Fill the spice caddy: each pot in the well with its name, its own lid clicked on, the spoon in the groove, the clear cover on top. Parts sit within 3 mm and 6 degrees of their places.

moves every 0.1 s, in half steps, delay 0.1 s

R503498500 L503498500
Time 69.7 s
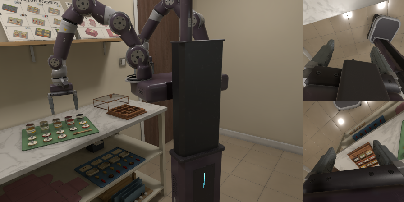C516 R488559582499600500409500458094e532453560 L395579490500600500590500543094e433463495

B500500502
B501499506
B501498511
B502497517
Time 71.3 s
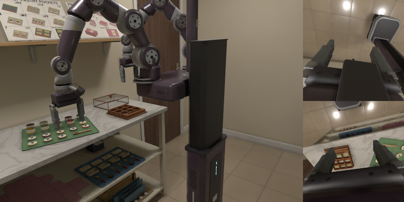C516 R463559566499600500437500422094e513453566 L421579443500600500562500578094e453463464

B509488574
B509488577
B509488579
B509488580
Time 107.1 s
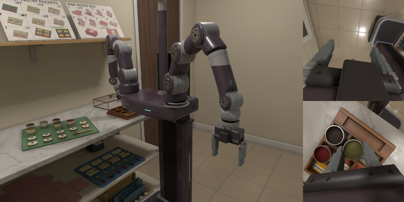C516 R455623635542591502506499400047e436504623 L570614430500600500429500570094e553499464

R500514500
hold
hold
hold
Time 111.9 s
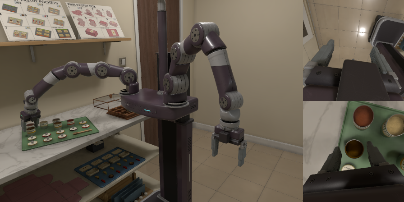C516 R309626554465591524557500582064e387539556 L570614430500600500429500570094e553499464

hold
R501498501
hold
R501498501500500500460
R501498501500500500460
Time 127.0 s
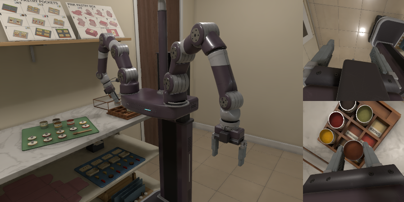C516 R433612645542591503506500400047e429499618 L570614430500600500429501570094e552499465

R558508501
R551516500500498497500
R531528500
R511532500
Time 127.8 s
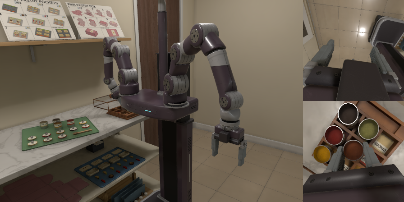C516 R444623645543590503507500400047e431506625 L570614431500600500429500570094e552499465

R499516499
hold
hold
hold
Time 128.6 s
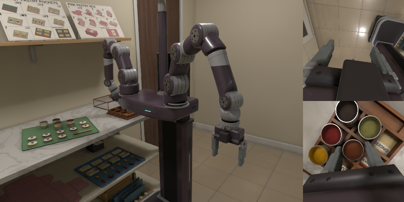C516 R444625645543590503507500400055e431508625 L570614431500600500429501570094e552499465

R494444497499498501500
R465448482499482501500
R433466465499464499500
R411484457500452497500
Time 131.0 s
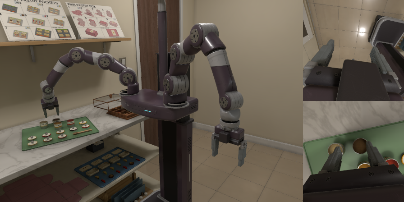C516 R325616585479591537586499551065e391522569 L570614430500600500429500570094e552499465

R443508469500492503500
R469502483
hold
hold
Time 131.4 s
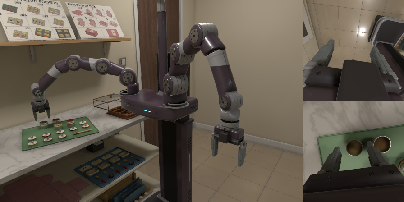C516 R317617580478591536584499554065e388529567 L570614430500600500429501570094e552499465

hold
R501520501499500501500
R500538503
R501542504499498501500
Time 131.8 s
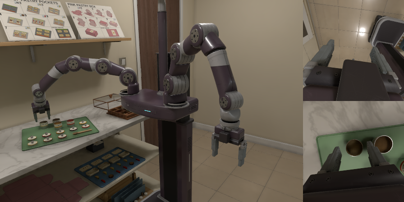C516 R317622580477591536584500554065e387532567 L570614430500600500429500570094e552499465

R501536504
R503522503
hold
hold
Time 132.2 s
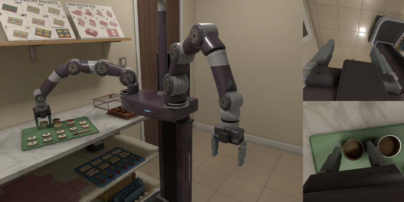C516 R317627581476591535583501555065e386535568 L570614430500600500429501570094e552499465

hold
hold
R501498501500500500460
R501498501500500500460
R501498501500500500460
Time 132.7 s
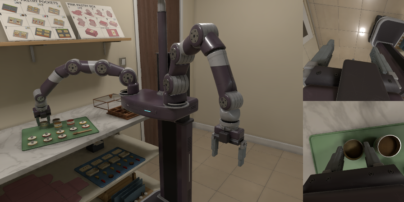C516 R317627581476591535583500555047e386535568 L570614430500600500429501570094e552499465

R501498501500500500490
R501494501500502500490
R506470503500504500490
R511442506500506500500
R534428514500516500500
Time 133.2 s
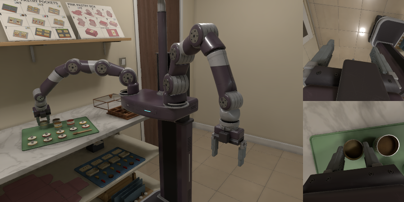C516 R317623581477591536584501553047e388530568 L570614430500600500429501570094e552499465

R555428524501528499500
R578446532500540497500
R595472541500550497500
R603488543501554499500
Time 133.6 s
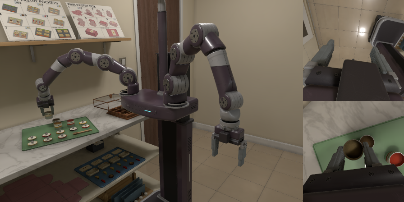C516 R331610586486591540595501532047e395515570 L570614430500600500429501570094e552499465

R606494543501554499500
R606496543500554497500
R608498542500554497500
R608498542500556497500
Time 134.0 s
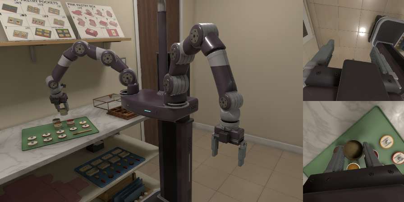C516 R354609595503591542600501491047e401507574 L570614430500600500429501570094e552499465

R608498542500556497500
R606498541500554497500
R606498541501554499500
R606498538501554499500
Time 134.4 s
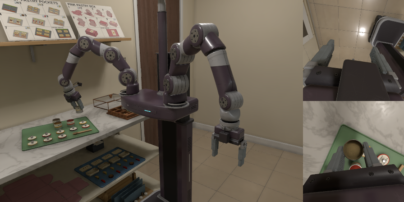C516 R377609604519591537588501452047e408501581 L570614430500600500429501570094e552499465

R605498536500554497500
R606498538500554497500
R603498538501554499500
R602498536501554499500
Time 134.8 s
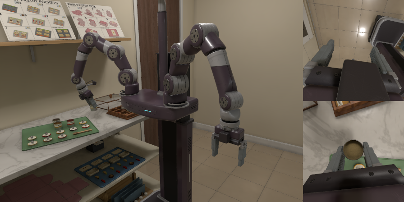C516 R400609612533591526561500421047e415496590 L570614430500600500429500570094e552499465

R602498536500554497500
R602500536500554497500
R596504534501552499500
R576508525501542499500
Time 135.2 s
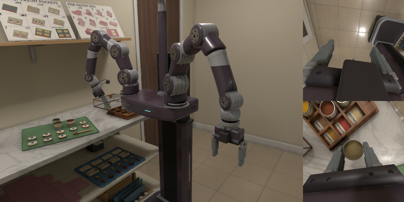C516 R423610620540591510524500403047e425494601 L570614430500600500429500570094e552499465

R554512517501528499500
R528508508501514499500
hold
hold
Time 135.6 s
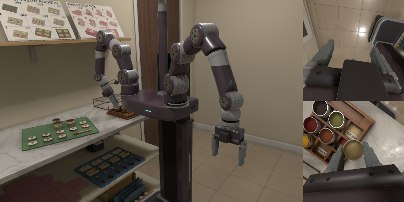C516 R433611623542591503506500400047e427495606 L570614431500600500429500570094e552499465

hold
R524504501
R548508503e516496518 Le499500501
R555512504
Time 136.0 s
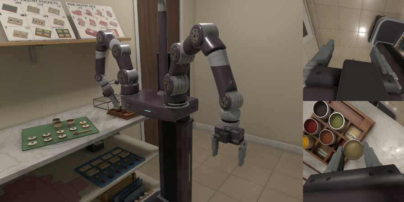C516 R436612623542591503507500400047e429495607 L570614430500600500429500570094e552499465

R551518503
R531526503
R510532501
R500534500
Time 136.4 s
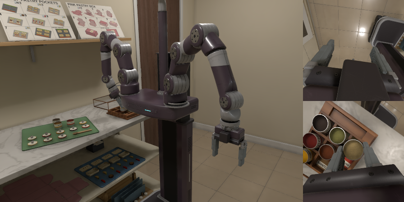C516 R445617624542591503506500400047e430499612 L570614430500600500429500570094e552499465

R500532500500500500500
R500530500
R500526500500500500500
R499514499
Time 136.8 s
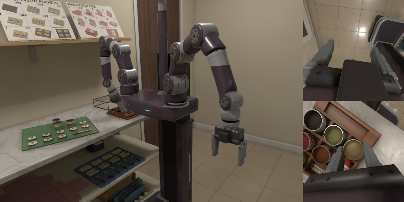C516 R446625624542591502506500400047e427505615 L570614430500600500429500570094e552499465

hold
hold
hold
R497504500499500501510
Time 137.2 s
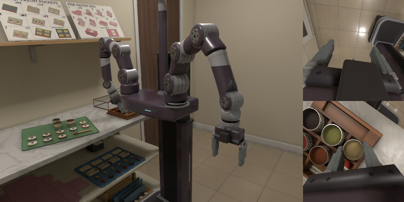C516 R446625623543590503506500400047e427505615 L570614430500600500429500570094e552499465

R500504500499500501508
R500504500
hold
R497496500
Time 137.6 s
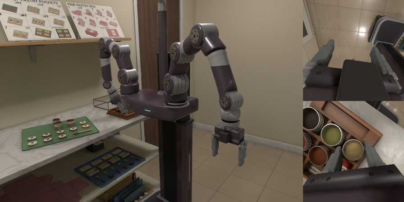C516 R446626623542591502506500400055e427506615 L570614430500600500429500570094e552499465

R492472497500496500500
R482446496500490500500
R456440487500478500500
R431448479500464500503
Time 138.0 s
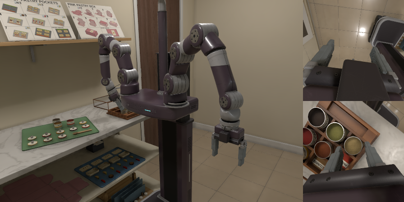C516 R440617622542591507515500401055e427497608 L570614431500600500429501570094e552499465

R409468475499452499500
R398488472499448499500
R392498472499446499500
R394500471497444500500
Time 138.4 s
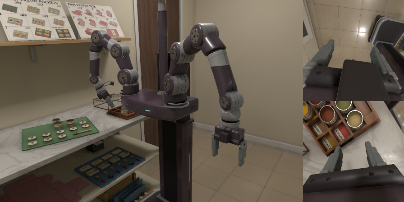C516 R419612616537590522552500414058e419496595 L570614430500600500429501570094e552499465

R392502469499444501500
R392502469499444501503
R392500469499444501500
R392500469499446501500
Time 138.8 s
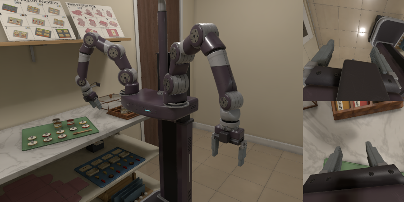C516 R395612610525590536583499444061e411499585 L570614430500600500429500570094e552499465

R391500468499446501500
R390500469499444501500
R391500468499444501500
R390500467499444501500
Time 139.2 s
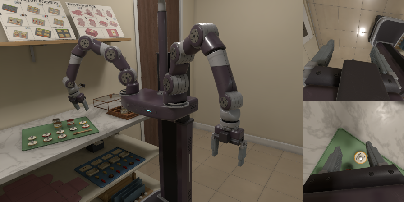C516 R371613603509590542598499482061e404503578 L570614430500600500429500570094e552499465

R390502467499448501503
R391508465500456503500
R394514465499466504500
R402516468499474501500
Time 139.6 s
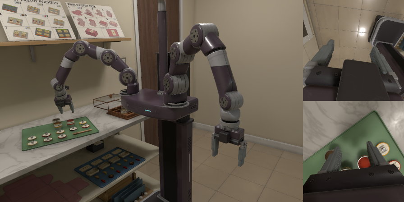C516 R347614595495591542599499515064e397512573 L570614430500600500429500570094e552499465

R419516473499484501500
R441516480500492503500
R470508490
hold
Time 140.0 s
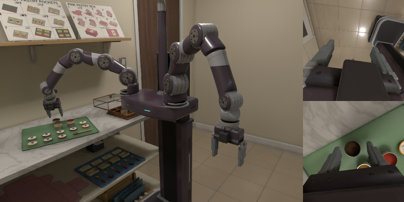C516 R334618591492590542597499522064e391521571 L570614430500600500429500570094e552499465

hold
R501498501
R499502501
R499518501499498501500
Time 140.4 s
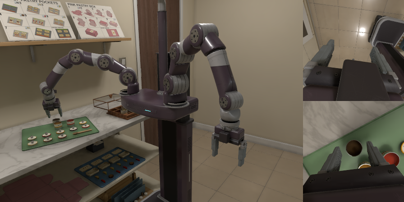C516 R334618591491590542597499523064e391521571 L570614430500600500429500570094e552499465

R500534503
R503538503
R501534501
R501520501
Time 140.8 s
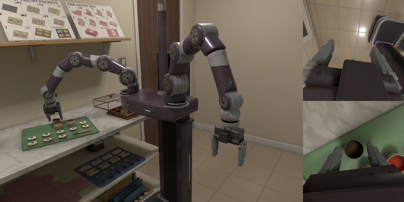C516 R334626591490591541597500523064e389526571 L570614430500600500429500570094e552499465

hold
hold
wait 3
R503498503
hold
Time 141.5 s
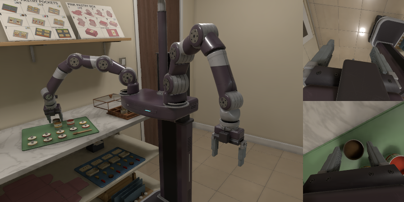C516 R334627591490591541597500523064e389527571 L570614430500600500429501570094e552499465

R501498501
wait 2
R501498501499500501460
R501498501499500501460
R501498501500500500460
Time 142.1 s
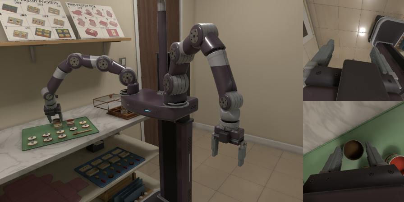C516 R334626591489591541597501523047e389526571 L570614430500600500429501570094e552499465

R501498501500500500490
R503484503500500500490
R507458504500504500490
R521440515500512500500
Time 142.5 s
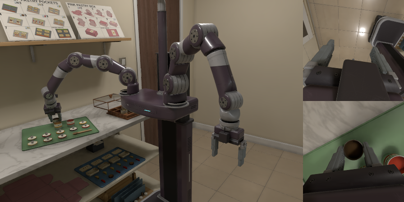C516 R334622591490591541597501522047e391523571 L570614430500600500429501570094e552499465

R541434532500524500500
R561446549500534500500
R577468559500542497500
R584486563500548497500
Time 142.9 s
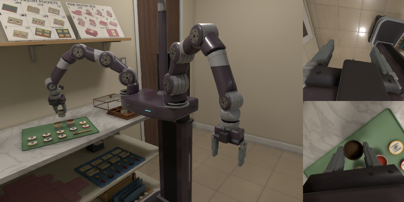C516 R347612601499591542600501499047e397512577 L570614430500600500429500570094e552499465

R585496565501550499500
R587498566501550499500
R588498565500550497500
R587498563500548497500
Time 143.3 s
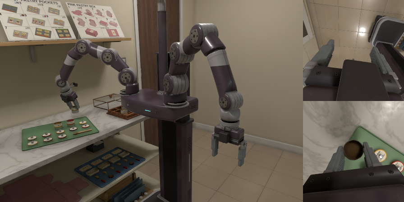C516 R365611615515591539593501462047e401507586 L570614430500600500429501570094e552499465

R587498563501550499500
R587498563501550499500
R585498562501550499500
R585498562501550499500
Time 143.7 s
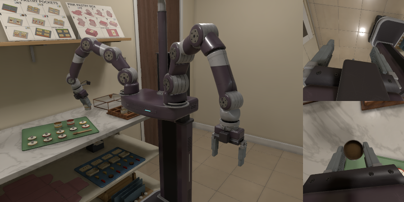C516 R384611628528591530572501431047e407504597 L570614430500600500429500570094e552499465

R585498562501548499500
R584498560501548499500
R584498560500550500500
R582498559500548500500
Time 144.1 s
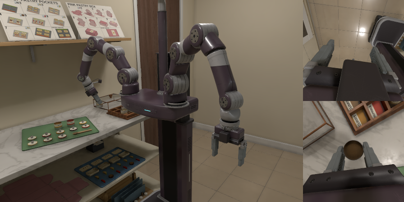C516 R403611642537591517541501409047e415503609 L570614430500600500429500570094e552499465

R581500558500548497500
R570500552500542497500
R555498541501534499500
R535498524501522499500
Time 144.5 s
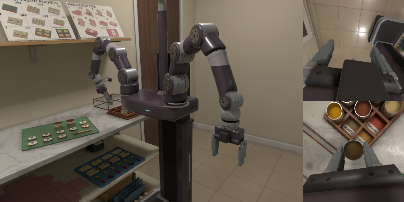C516 R418611653541591504511500401047e422504620 L570614431500600500429500570094e552499465

R516498510
hold
hold
hold
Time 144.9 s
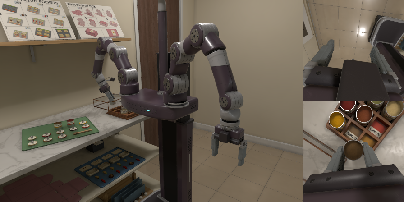C516 R420611654542591503507500400047e423504621 L570614430500600500429501570094e552499465

R500500500
hold
R499500499
hold
R499500499
hold
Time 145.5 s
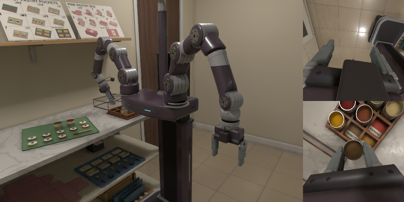C516 R420612654542591503507500400047e423504621 L570614431500600500429501570094e552499465

hold
R525500500
R550504501501502499500
R557510503
R554516503
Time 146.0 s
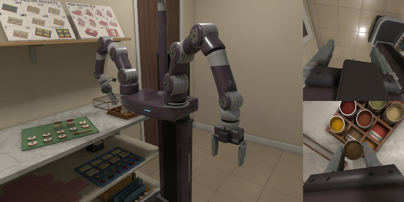C516 R427613654542591503506501400047e427503623 L570614431500600500429501570094e552499465

R534524500
R511530500
R501534499
R499534499
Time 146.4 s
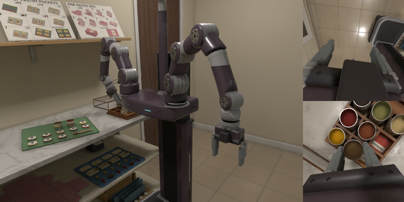C516 R433619654543590503506500400047e427507626 L570614431500600500429500570094e552499465

R499530499
R499526499
R500516500
hold
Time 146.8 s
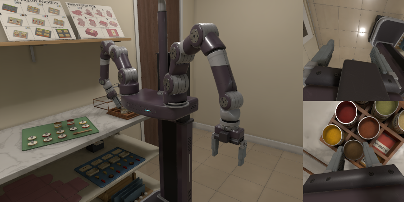C516 R433625654543590503506500400047e426511628 L570614430500600500429500570094e552499465

hold
hold
R500504500500500500510
R500504500500500500508
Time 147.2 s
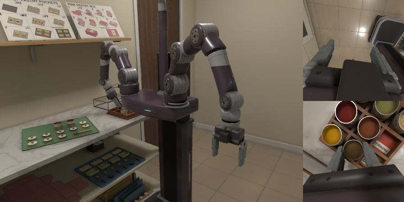C516 R433625654543590503506500400056e426511628 L570614430500600500429500570094e552499465

hold
hold
R499494499
R499468499
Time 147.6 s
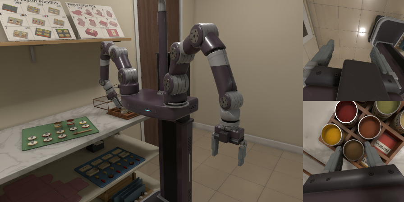C516 R433625655543590503506500400055e426511628 L570614431500600500429501570094e552499465

R496444496501496501500
R473448473499482501500
R450464448499468499503
R433482434500460500500
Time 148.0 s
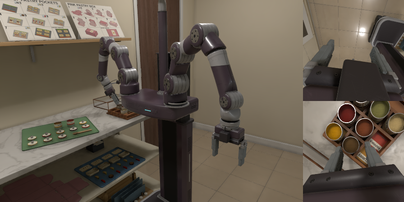C516 R427615649542591509520501402055e425503619 L570614431500600499429501570094e552499465

R426496427500456500500
R423500424499452499500
R423500424497452500500
R423500424499452501500
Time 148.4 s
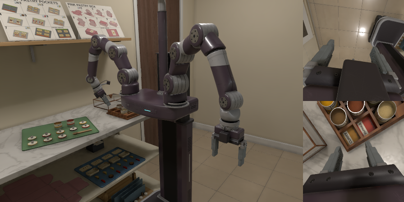C516 R410614632536590523553501415058e416501604 L570614430500600500429501570094e552499465

R423502424499454501503
R423502424497454500500
R420502424497452500500
R420502424499452501500
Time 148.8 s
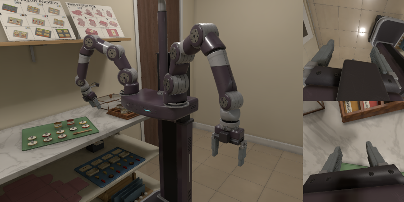C516 R393614615526590535580500440061e409501589 L570614430500600500429501570094e552499465

R420502424499452501500
R420502421497456500500
R420504421497462500503
R422508423499470501500
